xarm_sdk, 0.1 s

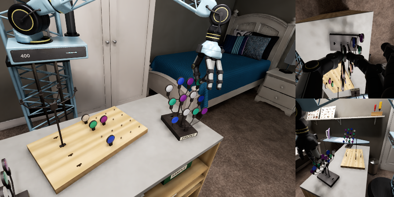R 648 628 262, 6 -15 -99, 99 -11 8, 4, tips 0 -15 176, 30 95 176, 0 12 178, -30 95 176. Base. Camera 1136 -12 573, -70 50 -51, 53 84 9
arm.set_servo_cartesian([647.9, 628.1, 261.5, 175.3, 8.3, 83.0])
arm.set_gripper_position(21)
arm.move_thumb(0.0, -14.9, 175.6)
arm.move_index(30.3, 94.5, 176.4)
arm.move_middle(0.0, 12.2, 178.2)
arm.move_ring(-30.3, 94.8, 176.0)
base.move(0.0, 0.0, 0.0)

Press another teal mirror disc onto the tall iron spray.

arm.set_servo_cartesian([648.3, 626.6, 282.0, 175.3, 8.3, 83.6])
arm.set_gripper_position(33)
arm.move_thumb(0.0, -17.1, 174.6)
arm.move_index(30.3, 95.1, 176.3)
arm.move_middle(0.0, 14.2, 177.2)
arm.move_ring(-30.3, 95.5, 175.9)
base.move(-0.1, 0.0, 0.0)
